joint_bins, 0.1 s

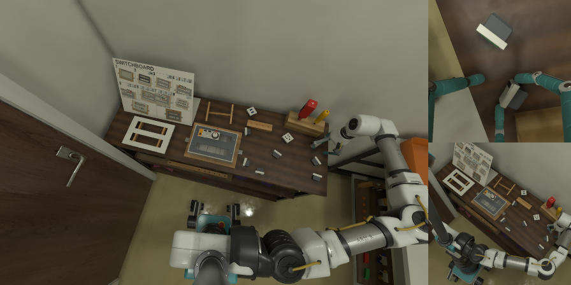R joints 119 77 -122 77 -81 77 142, 544 -541 16, 4 3 -100, 80 59 5, 57, tips 0 -34 199, 30 17 200, -31 18 199. Torso joints 236. Base. Camera 162 -6 953, 36 4 -93, 9 -100 -1

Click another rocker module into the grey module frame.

128 128 128 128 128 128 128 81 128 130 128 126 127 128 130 127 128 128 128 128 128
